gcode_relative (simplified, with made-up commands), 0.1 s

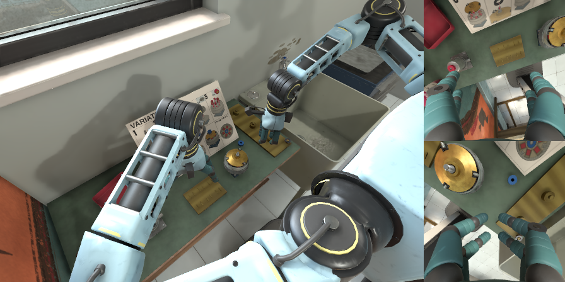R 363 -48 116, 0 1 -100, 70 -71 0, 16, tips 19 -17 128, 19 14 128, -19 14 128, -19 -14 128. L 344 276 196, 0 0 -100, -30 -95 0, 112, tips 19 67 131, 19 -66 131, -19 -66 131, -19 66 131. Base. Camera 99 391 684, 50 -38 -78, -59 -80 1

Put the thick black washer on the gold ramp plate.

T1 G91 G1 X-3.2 Y-23.6 Z-3.5 A0.3 B-0.3 C2.6 S32.0
